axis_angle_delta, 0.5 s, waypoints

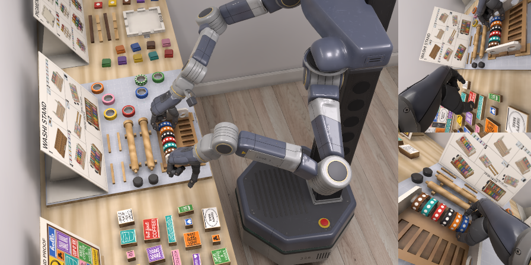R 548 68 51, 0 10 -100, 100 7 0, 25, tips 15 18 124, 15 73 125, 7 44 63, -10 42 56, -22 41 51. L 521 370 161, 22 26 -94, -75 66 0, 34, tips 15 -13 124, 15 -80 126, 6 -44 74, -10 -40 66, -21 -39 60. Base. Camera 567 1299 1476, -7 -64 -77, -99 13 -2

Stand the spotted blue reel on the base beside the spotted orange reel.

right position: -0.1 0.0 0.3; gripper: 2.8; thumb: 0.0 -0.3 0.0; index: 0.0 0.2 0.0; middle: 0.0 0.0 0.1; ring: 0.0 0.0 0.0; little: 0.0 0.0 0.0
left position: 0.0 -0.1 0.0; rotation: 0.78 -0.63 -0.07 0.3; gripper: 3.4; thumb: 0.0 -0.1 0.0; index: 0.0 -0.1 0.0; middle: 0.0 0.0 -0.1; ring: 0.0 0.0 -0.1; little: 0.0 0.0 0.0
base: 0.0 0.0 0.0
